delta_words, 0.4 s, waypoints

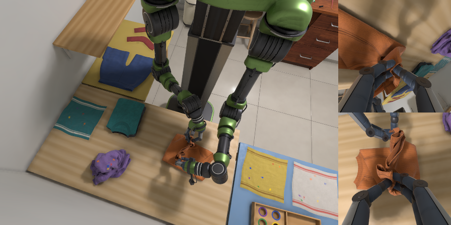R 132 945 251, -23 87 -44, -91 -3 42, 0, tips 0 -13 144, 12 2 146, -12 2 147. L 74 946 133, -39 85 35, -92 -38 -8, 0, tips 0 5 145, 12 -7 147, -12 -7 147. Base. Camera 1081, 1 91 40, 100 -1 0

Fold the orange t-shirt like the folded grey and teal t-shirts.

R right 43 down 26 near 22 tipnear 2 ccw 7 tipleft 2 open 1t500520490i500485492m500482491 L right 44 down 26 near 21 tipaway 5 tipleft 4t500479487i500519491m500518491 B500500500
